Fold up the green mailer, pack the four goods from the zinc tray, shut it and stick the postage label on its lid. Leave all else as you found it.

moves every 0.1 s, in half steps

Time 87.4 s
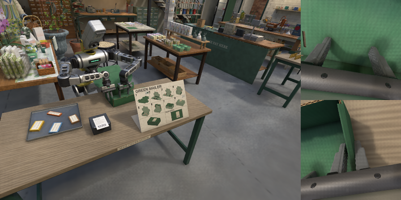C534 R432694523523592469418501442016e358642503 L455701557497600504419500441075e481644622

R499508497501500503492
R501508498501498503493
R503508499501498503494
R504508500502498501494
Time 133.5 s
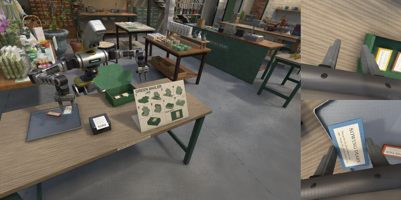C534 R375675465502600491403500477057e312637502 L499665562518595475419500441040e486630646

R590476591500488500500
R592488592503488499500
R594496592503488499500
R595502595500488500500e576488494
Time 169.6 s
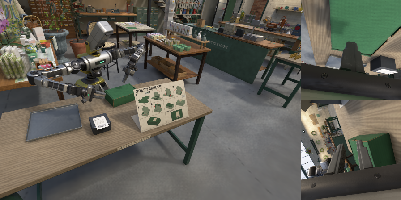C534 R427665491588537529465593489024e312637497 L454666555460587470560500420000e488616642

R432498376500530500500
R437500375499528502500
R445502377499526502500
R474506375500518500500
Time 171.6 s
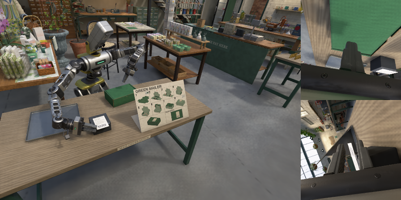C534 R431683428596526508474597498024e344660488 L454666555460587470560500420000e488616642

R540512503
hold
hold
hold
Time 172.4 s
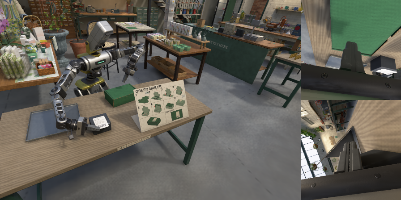C534 R434683429596525508475597497000e349660488 L454666555460587470560500420000e488616642

hold
R501498498
R502482496
R502462496
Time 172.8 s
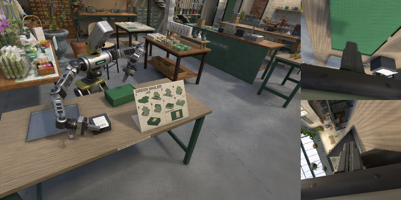C534 R434681428596526509474597497000e349660488 L454666555460587470560500420000e488617642

R501446498
R502442510
R504446529
R509454551501498503500
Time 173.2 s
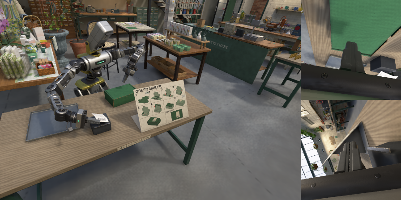C534 R435669432596526508474596497000e343656487 L454666555460587470560500420000e488616642

R515460576500496504500
R520466593500496504500
R521472601500496504500
R521480602498494504500 L496498500
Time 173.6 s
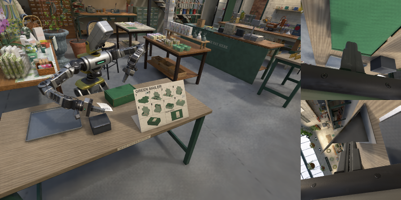C534 R440662452595530511470595497000e331651489 L454666555460587470560500420000e488616642

R522488603498494504500 L492496498
R522496603500494504500 L488494497
R522498603500496504500 L487494499
R522502603500496504500 L487494499
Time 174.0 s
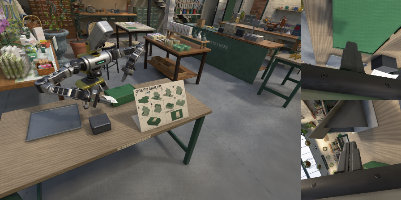C534 R444662474593533513467594495000e325647491 L452665554460587470560500420000e488616642

R522502603500494504500 L486494498500498500500
R522502603499494506500 L486494498
R522500603 L486494498
R522502603500496504500 L487492499
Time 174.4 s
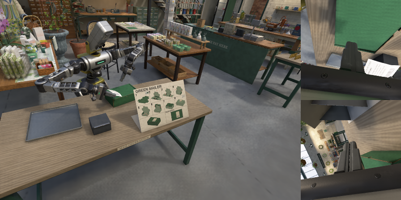C534 R449662497592536516464593493000e326646490 L448663554461587470561500421000e487614641

R522504603500494504500 L488492497
R522502603499494506500 L488494497
R522502603499496506500 L487494499
R523502601500496504500 L487494499500498500500
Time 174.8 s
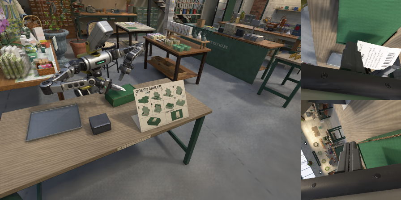C534 R454663519590540519461592491000e335649487 L446662554461587469561500421000e487613640

R521502601500496504500e570522491 L486494498
R516502578e561512493 L489496499
R508500539e532506497 L496498500
Re509502500
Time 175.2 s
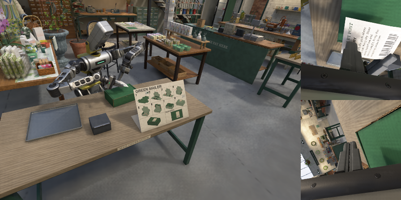C534 R457663532589542520459591491000e347652486 L444661553461587469562500421000e486612639

hold
hold
R499528497 L500526500
R498554495 L500554500500502500500
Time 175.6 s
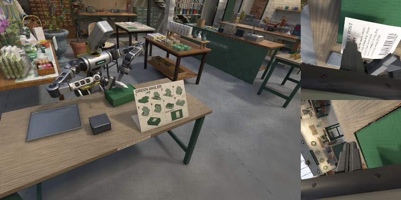C534 R457667532589542521459591491000e346653486 L444665553461587469562500421000e486613639

R498558495499502502500 L501564498
R498544495 L504556497
R499528497 L504548497
R501514498 L502542496
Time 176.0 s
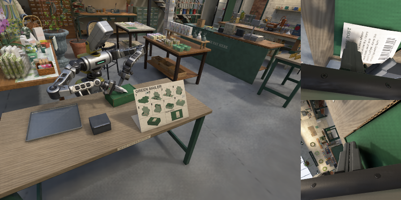C534 R457675531588542520459591491000e344657487 L445676553461587470561500421000e488618638

R500506500 L502538496
R500502500 L503534499
L503522499
hold
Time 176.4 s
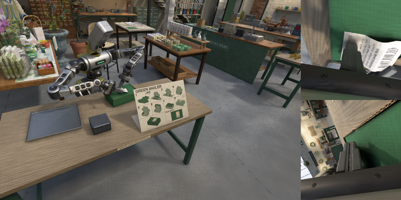C534 R457675531588542520459591490000e344657487 L445681552461586469561499421000e489621637

hold
hold
hold
R501496498500500500516
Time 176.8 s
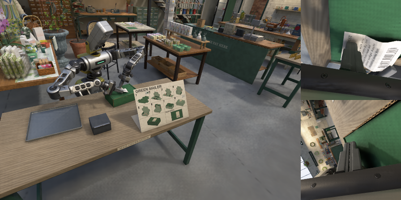C534 R457675531588542520459591490005e344658487 L445681552460586469561499421000e489621637

R499494497
R493494497
R483492494
R466488488
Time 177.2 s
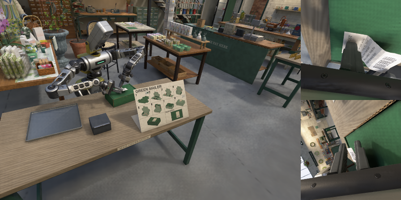C534 R454674530588542520459591490016e342656487 L445681552460586469561499421000e489621637

R451486482 L502508501
R449482467 L504500495
R452478451 L509490491
R455474441 L511480485
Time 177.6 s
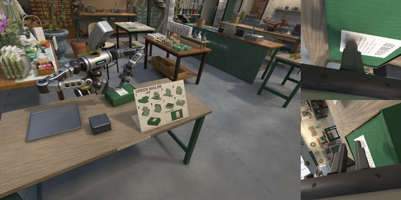C534 R443669522588543519459590490016e327648490 L446679551460587470561500421000e488621636

R457474440 L512476484
R468478454 L518494475
R482486472 L522516471
R493494488 L516528479
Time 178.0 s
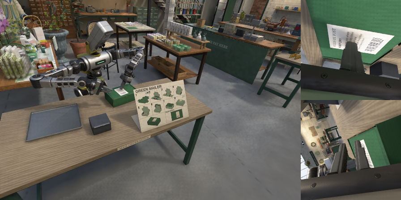C534 R437665513588542520459591490016e317641494 L450680546461587470561500421000e488621633

L509528491
R500500500 L504516497
L504510497
L511490485
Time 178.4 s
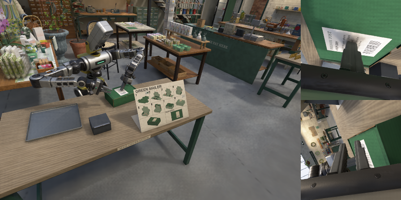C534 R437665513588542520459591490016e317641494 L451681545460587470561500421000e488623631

L522474473
L525484465
L526512468
L516528479
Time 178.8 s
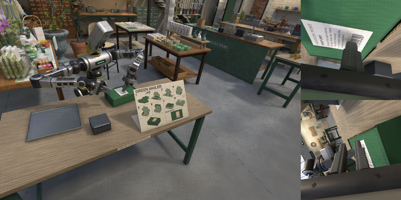C534 R437665513588542520459591490016e317641494 L456680538460587470561500421000e487624626

L506524492
L501512498
L503506504
L511480518
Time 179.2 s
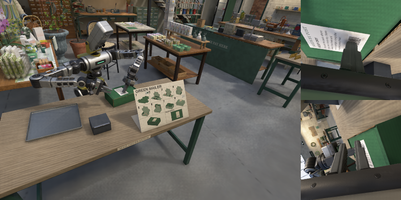C534 R437665513588542520459591490016e317641494 L456681538460587470561500421000e487625626

L520454533
L515456525
hold
hold
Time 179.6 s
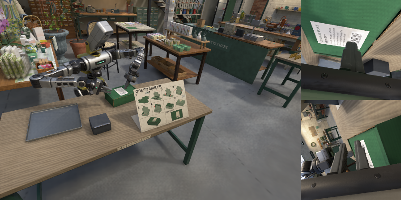C534 R437665513588542520459591490016e317641494 L459675542461587469561500421000e488622631

hold
R491492491500500500534 L514480531500500500540
R480484482 L528462562500500500540
R477480478 L535452576500500500540
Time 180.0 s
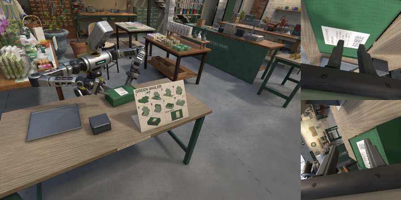C534 R434663511588542520459591490050e314640496 L463669551461587469561500421040e489621637

R479482479 L534454573500500500522
R480482477 L534454573
R479482479 L531456570
R486488487 L520474542
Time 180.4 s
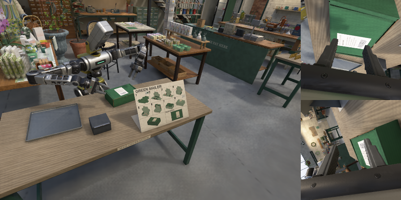C534 R430659507588542520459591490050e309637499 L470660566461587469562499421050e489619653

L507492514
hold
hold
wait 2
R500502500
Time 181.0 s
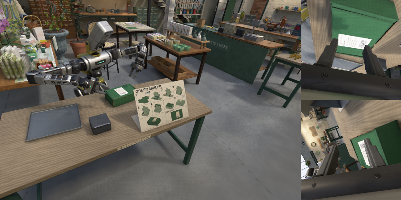C534 R430659506588542520459591490050e309637499 L470660566461587469561500421050e489618655

hold
R500502500
hold
hold
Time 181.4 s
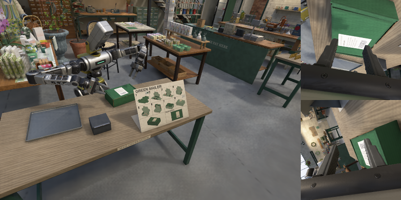C534 R430659506588542520459591490050e309637499 L470660566461587469561500421050e489618655

hold
hold
hold
hold
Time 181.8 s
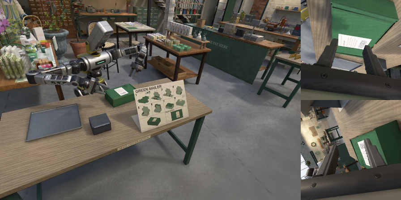C534 R430659506588542520459591490050e309637499 L470660566461587469561500421050e489618655

done
